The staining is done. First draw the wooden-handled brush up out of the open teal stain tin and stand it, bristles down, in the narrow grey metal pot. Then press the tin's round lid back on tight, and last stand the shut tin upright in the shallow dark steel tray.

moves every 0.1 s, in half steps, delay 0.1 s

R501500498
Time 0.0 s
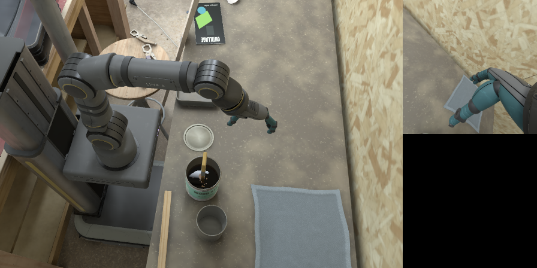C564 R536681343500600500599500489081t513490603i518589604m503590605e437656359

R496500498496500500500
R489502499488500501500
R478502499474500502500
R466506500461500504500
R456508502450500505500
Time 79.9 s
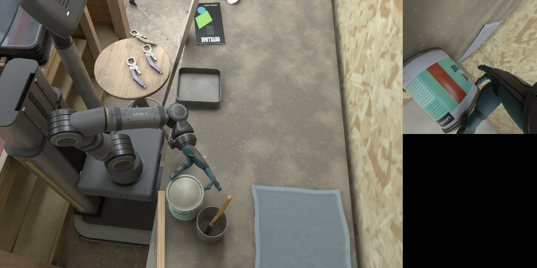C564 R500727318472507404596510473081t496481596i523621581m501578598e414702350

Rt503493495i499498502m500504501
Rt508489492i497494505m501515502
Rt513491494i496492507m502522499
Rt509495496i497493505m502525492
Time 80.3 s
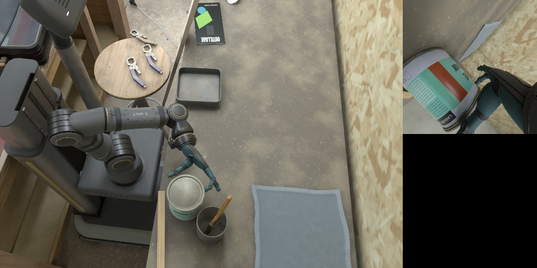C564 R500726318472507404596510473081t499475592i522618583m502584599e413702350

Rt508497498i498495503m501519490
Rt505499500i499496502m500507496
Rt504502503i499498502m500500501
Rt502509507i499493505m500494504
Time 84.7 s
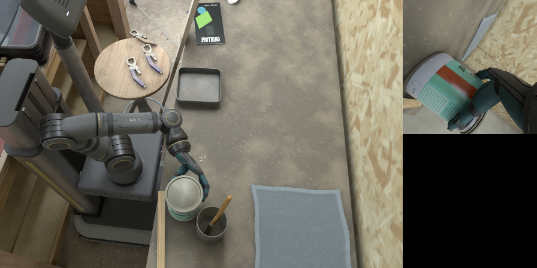C564 R496731314473521406596500472081t513485601i518591603m503591604e408705348

R507500513t499511502i500488503m500493501
R509500525t499505500i500490503m500494501
R512500533t499500499i500491503m500494501
R512500541t499499499i500492503m501495501
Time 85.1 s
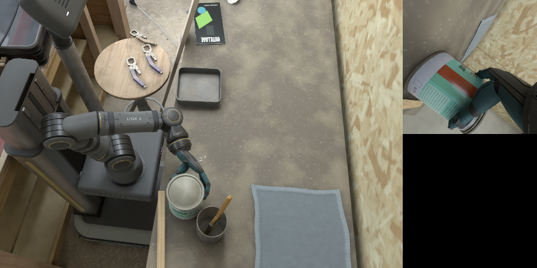C564 R497731316473521406596500472081t513486601i518593602m503594604e409705348

R514500542t500505501i499490503m501492501
R512500541t500515504i499488503m500492501
R512500541t501518504i499486503m500493501
R511500540t501508502i500490502m500492501
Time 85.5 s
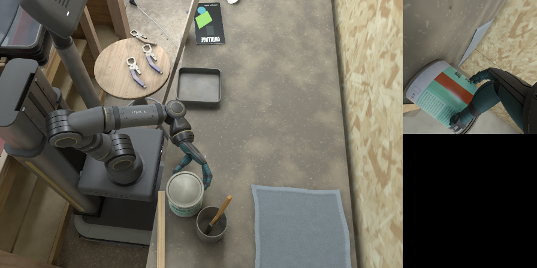C564 R499731323473521406596500472079t512492603i517582606m504585605e413703350

R512500538t500504501i500496501m500496501
R512500538t500497500i500510498m500507499
R512500538t500488498i501516496m500512498
R512500533
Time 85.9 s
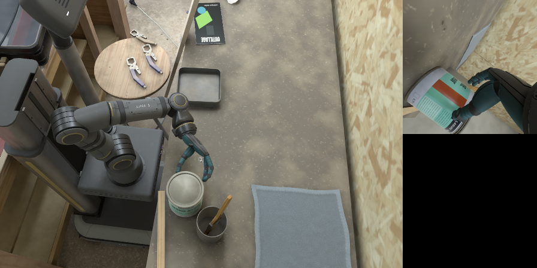C564 R501731328473521406596500472070t513498604i517578607m504582606e417701351

Rm500505499
R504500509
hold
hold
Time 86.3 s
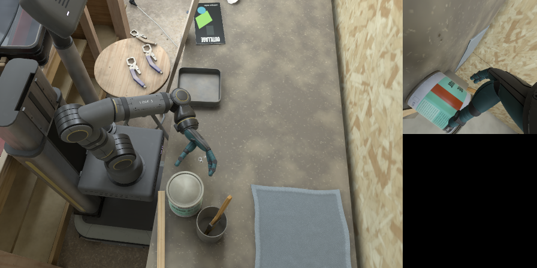C564 R502731333473521406596500472081t513487602i518591603m504592604e419700352

R497502485t500496498i500504498m500504498
R493502471t500491495i500510494m500510494
R486504458t502486491i500514490m500514491
R484504453t500489492
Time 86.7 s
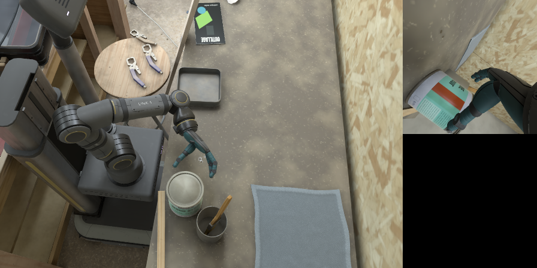C564 R501731330473521406596500473081t513481599i518597600m504599600e418701352

R484504453t499494495
R488502455
R489502458
R491500461
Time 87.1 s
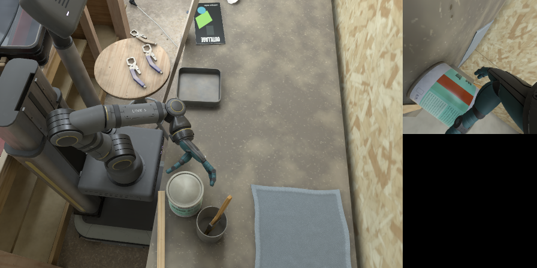C564 R498731323473521406596500472081t513473593i518606593m504607595e413703350

R491500466
R494500469
R496500478
hold
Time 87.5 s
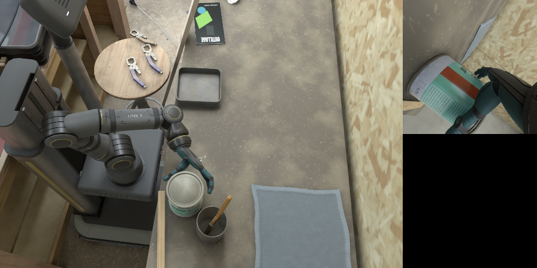C564 R497731318473521406596500472081t513472593i518606593m504607595e410704349

R500500496
hold
hold
R500500496t500506504i500496504m500493505
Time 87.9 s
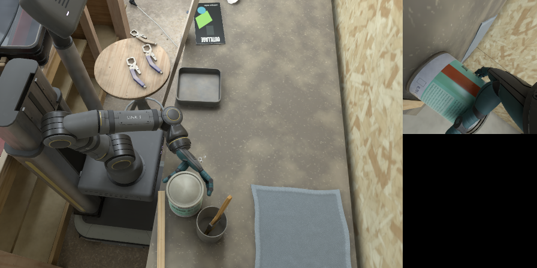C564 R496731317473521406596500472081t513472593i518606593m504607595e409705349

R499500493t500511507i500490507m500488508
R500500491t500511507i500488508m500487508
Ri500491506m500494504
Rt500496498m500499500
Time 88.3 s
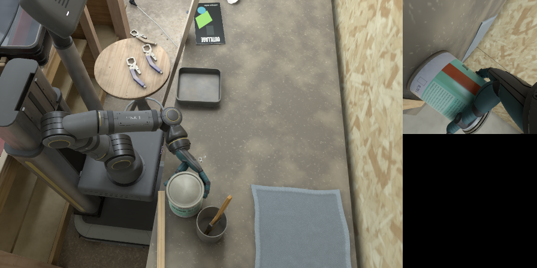C564 R496731316473521406596500473081t513481599i518596600m504597602e408705349

Rt500499499i499496502m500495501
Rt501517505i499484504m500489502
Rt503537508i499473504m500483502
Rt503542506i499471502m500483501
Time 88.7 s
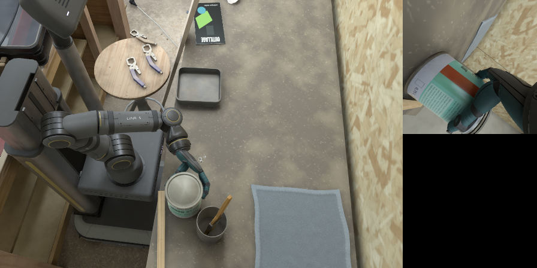C564 R496731316473521406596500472081t513482599i518591603m504593603e408705349

Rt503542505i499468503m500479502
Rt502546502i499467503
hold
R500500500t502541503i500469503m500480502
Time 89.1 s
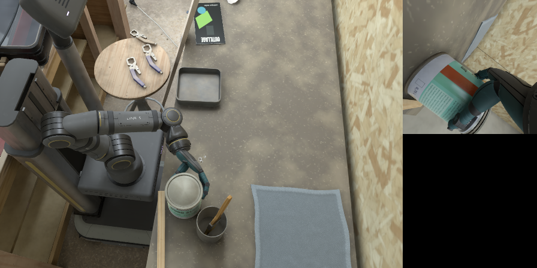C564 R496731316473521406596500472081t513485601i517590603m503591604e408705349

Rt501535504i500473504m500482502
R500500500t502541503i500468503m500479502
Rt502544502i499466503m500478501
R501500498
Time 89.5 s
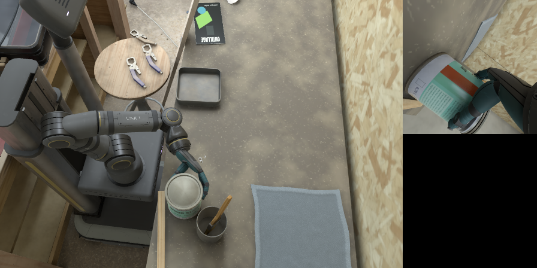C564 R496731316473521406596500472081t513486602i518590603m503592605e408705349

hold
Ri499465502
hold
hold
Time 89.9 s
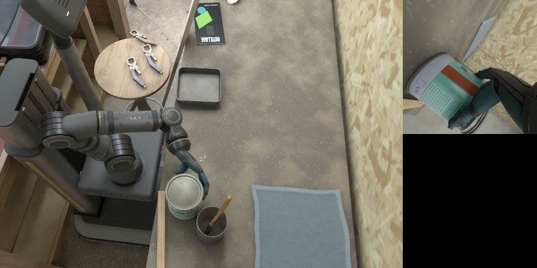C564 R496731315473521406596500473081t513487602i518591603m503592604e408705349

Ri499464503m501477501
hold
hold
R500496500505500498500
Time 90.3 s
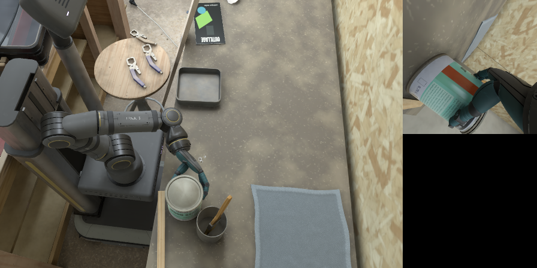C564 R496731315473521406596500472081t513489603i517591603m503592605e408705349

R501490503514500496500
R501486503522500493500
R501480503524500493500t500540501i499463502e494508477
R502480501524500493500e496508473
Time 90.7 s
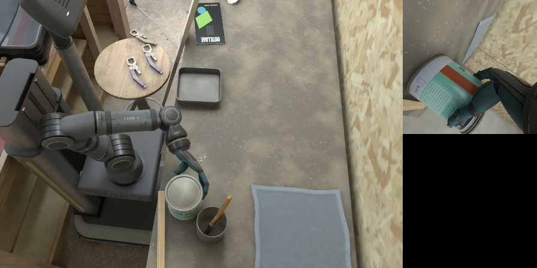C564 R496730316473529408596501472081t515488603i518590603m504592605e407705349

R503478504524500493500e501508469
R504480509522500493500e502504483
R507482517516500495500t497540501e505498496
R509484525
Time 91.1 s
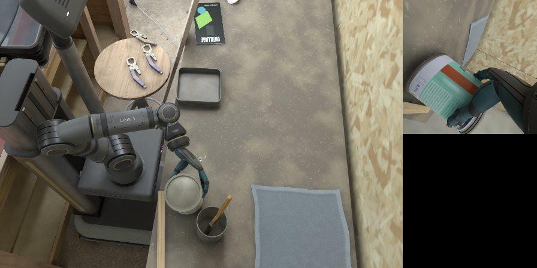C564 R496728317475542413596500472081t516488603i518590603m504591605e407707344

R510486532
R512488538
R512490541t495540501i499463502
R512490538
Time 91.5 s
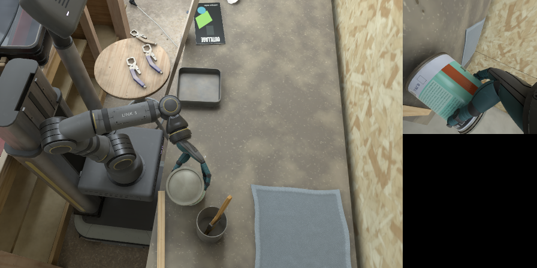C564 R498726322475544414596500472081t516488603i518590603m504591605e409705345

R512490533
R507492524
hold
hold
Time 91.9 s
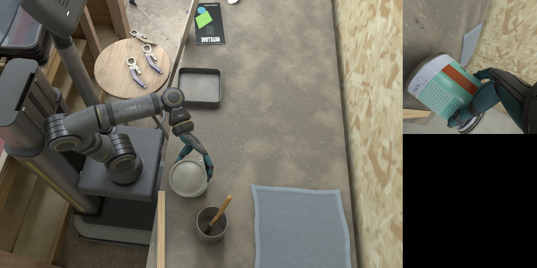C564 R500725327475544414596500472081t514488603i519590603m505591605e412704347

hold
hold
R502498517500492500500t495539501i498462501
R504496536500484500500
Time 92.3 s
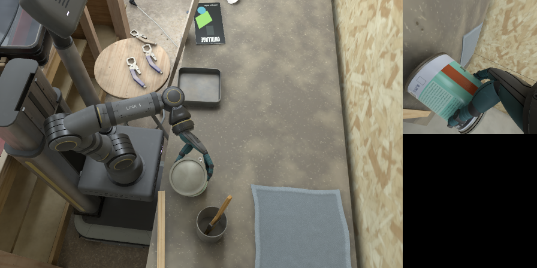C564 R500725328475544414596500472081t514488603i519590603m505591605e412703347

R503496563500474500500
R503494579500468500500
R505496589500466500500
R506494591500464500500
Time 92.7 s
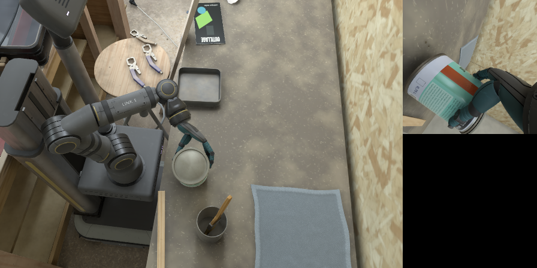C564 R501724338488544411599500486081t513488602i519590603m505591605e411704345

R506496591500462500500e507502483
R506494591500462500500e509502482
R505496593502462501500
R505494593502462501500
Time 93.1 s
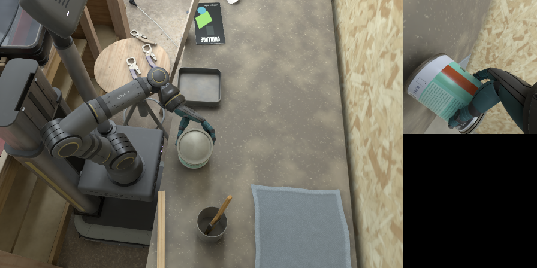C564 R502724351505544410600500505081t513488602i519590603m505591605e411705343

R504494590500462500500t497538501
R503494588500464500500
R504496577500468500500
R504496561500474500500
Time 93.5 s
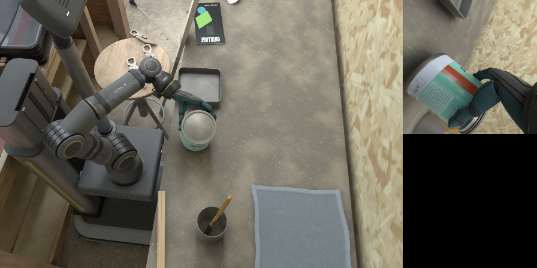C564 R504723366523544413597500526081t513488602i519590603m505591605e413704342

R504498539
hold
hold
Rt498537502i498461501
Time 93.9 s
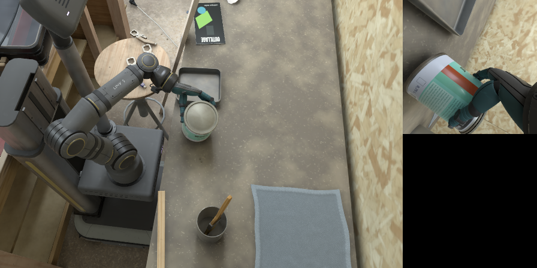C564 R505723374533544416593500537081t513488602i519590603m505591605e415704342

hold
hold
R501484512500494500500
R500470525500490500500
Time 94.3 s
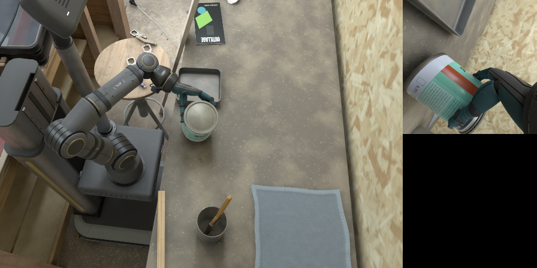C564 R505723374533544416593500537081t514488602i519589604m505591605e415704342

R500456543500484500500
R501452553500482500500
R502458564500478500500
R503466574500478500500
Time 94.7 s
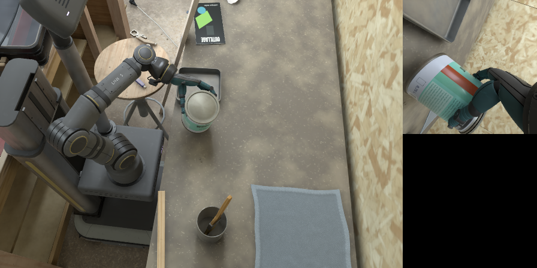C564 R505717382540544420589500545081t514488602i519589604m505591605e416703343

R503478583500478500500
R504488590500478500500e537484529
R503494592500478500500e539484532
R505498593500478500500
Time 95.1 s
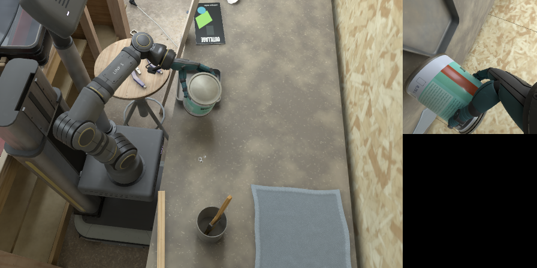C564 R506714394549544424584500554081t514488602i519589604m505591605e421701347

R503498592500478500500
R504500590500480500500t498536502i498460501
R503508583500482500500
R503520567500484500500
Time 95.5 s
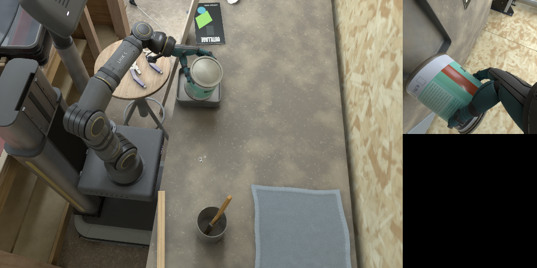C564 R507714411558544431576500565081t514488602i519589604m505591605e427699353

R502534542
R500542521
R502542505
R500540500
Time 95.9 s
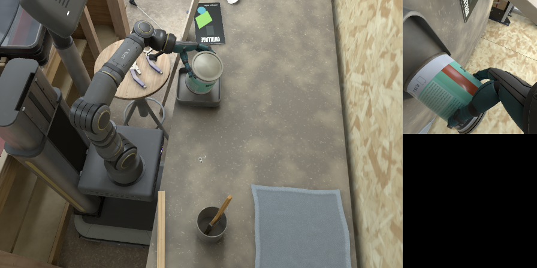C564 R507720419562544435572500569081t515487602i519589604m505591605e431698357

R500532500
R497526501499500497500
R493516505493500492500
R488514510489500487500
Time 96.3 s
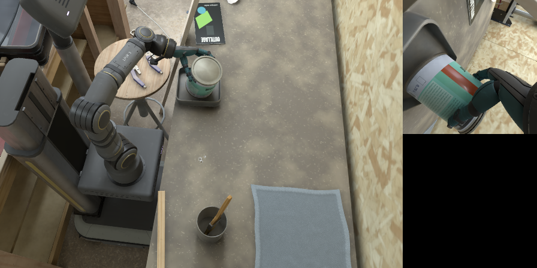C564 R507725419562543435572500569081t515487602i519589604m505591605e431698358

R484510514484500483500
R483510516483500482500
R483512516483500482500
R483514516483500482500
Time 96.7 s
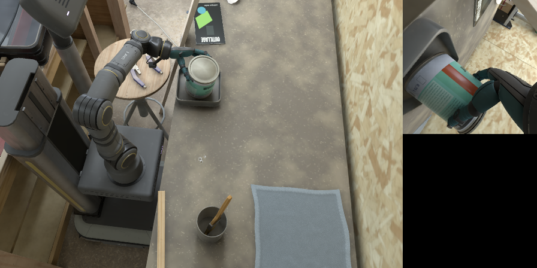C564 R505727421565533432572499569081t515487602i519589604m505591605e432698360

R484514512484500483500
R485512510483500484500
R490506506490500490500
Rt496536502i498459500m500478500
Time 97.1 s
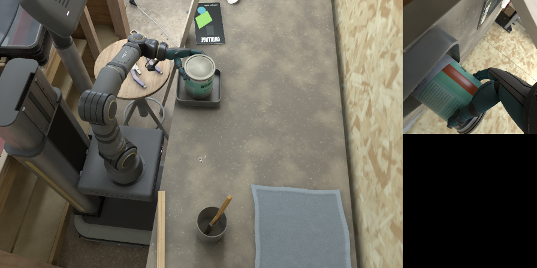C564 R502729424568518429572499569081t515487602i519589604m505591605e435698364

hold
R501498498
hold
hold
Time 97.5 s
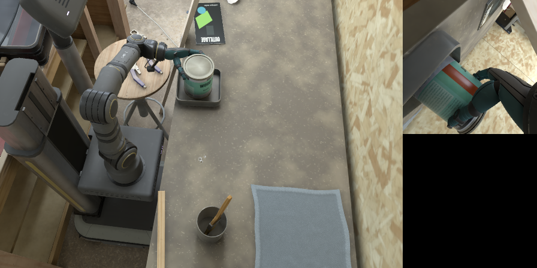C564 R502729424569516429572499569081t515487602i519589604m505590605e435698365

R502502496
R502504496
hold
R501502498
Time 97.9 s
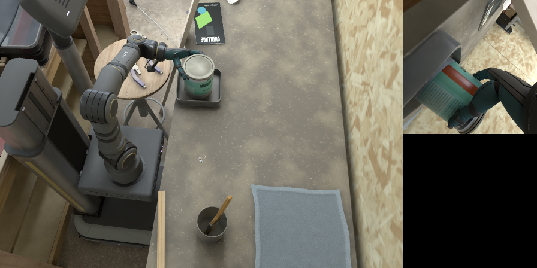C564 R502730424569516429572499569081t514487602i519589604m505591605e435698365

hold
hold
R501502498t498522504i498475503m500487501
Rt500504501i500496501m500498500
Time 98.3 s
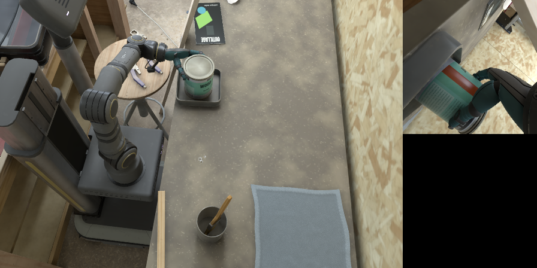C564 R502730424568516429572499569081t512487602i519589604m505591605e435698365

Rt501500500i501501500m500501500
Rt501499500i501502499m501502499
Ri501502499m501502499
Rt501498499i500502498m500502498
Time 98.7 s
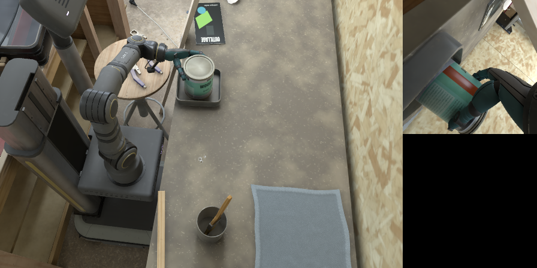C564 R502730424569516429572499569081t512485601i519591603m505593604e435698365

Rt501494497i500508495m499507496
Rt500490493i499514491m499511492
Rt500487491i499516489m499514489
Rt499491492m499510492
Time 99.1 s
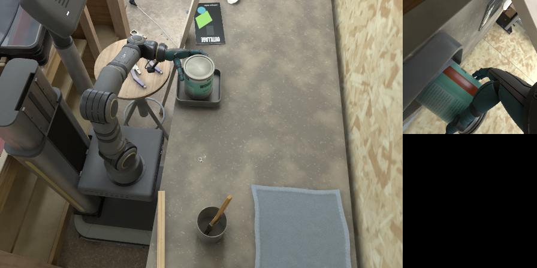C564 R502730424569516429572499569081t513477597i519602596m504601598e435698365

Rt500495495
Ri499500500
R499498502
R491494509
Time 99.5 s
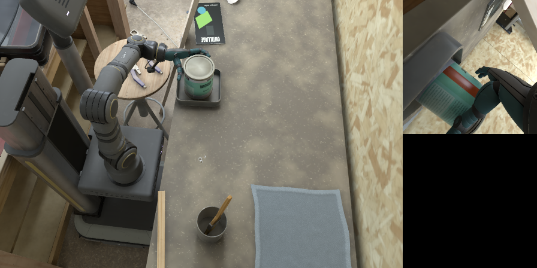C564 R502730424569516429572499569081t513470591i518609591m503609592e435698365

R482488517
R476480524
R474468527
R476448524
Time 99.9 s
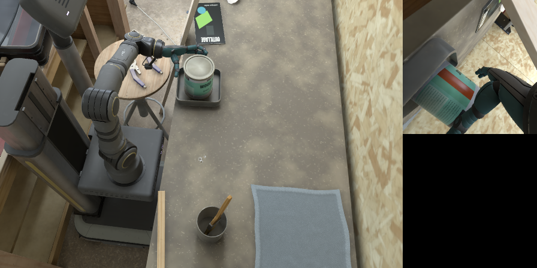C564 R499729426568516429572499569081t513470591i517608591m503609592e436698366

R477430522
R479418518
R482418517
R485430515
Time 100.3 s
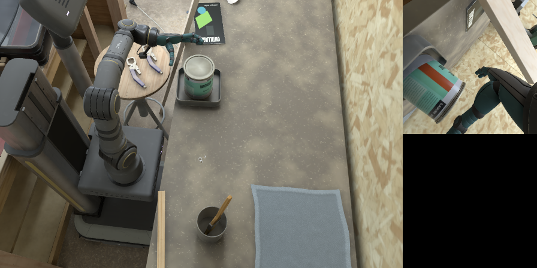C564 R495719431568516429572499569081t513470591i517608591m503609592e437698368

R490448510
R495470504
hold
R501496498
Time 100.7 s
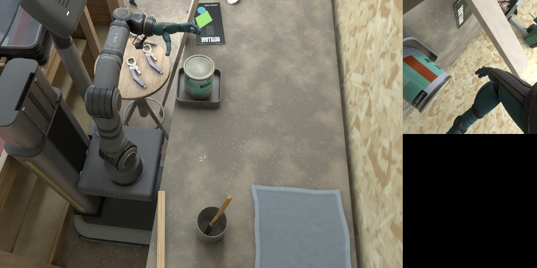C564 R493709433568516429572499569081t513470591i517608591m503609592e438698369

hold
hold
hold
hold
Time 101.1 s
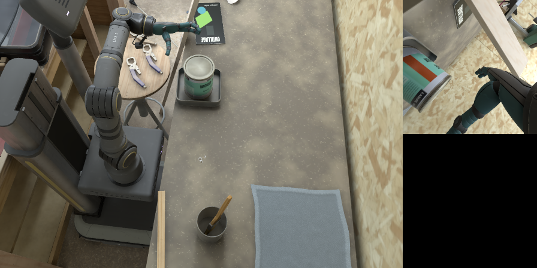C564 R493709433569516429572499569081t513470591i517608591m503609592e438698369

hold
hold
hold
hold
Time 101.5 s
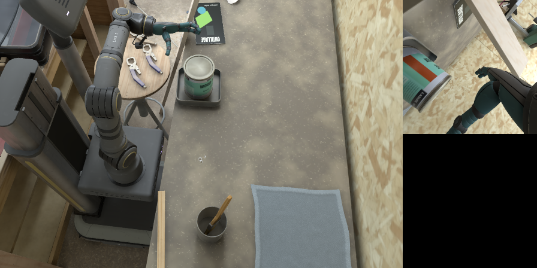C564 R493709433569516429572499569081t513470591i517608591m503609592e438698369

hold
hold
hold
hold
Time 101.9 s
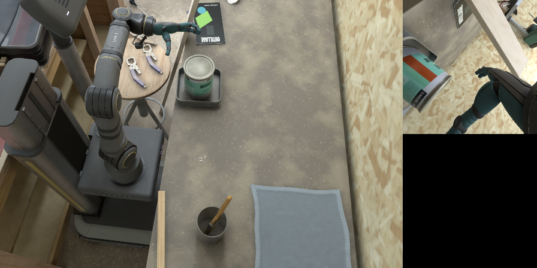C564 R493709433569516429572499569081t513470591i517608591m503609592e438698369

hold
hold
hold
hold
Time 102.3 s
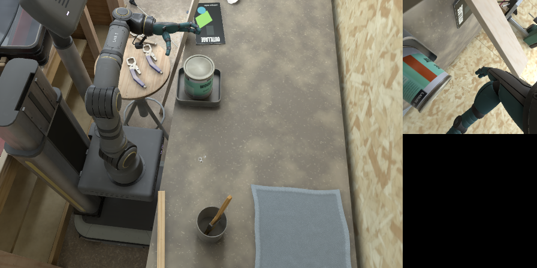C564 R493709433569516429572499569081t513470591i517608591m503609592e438698369

done
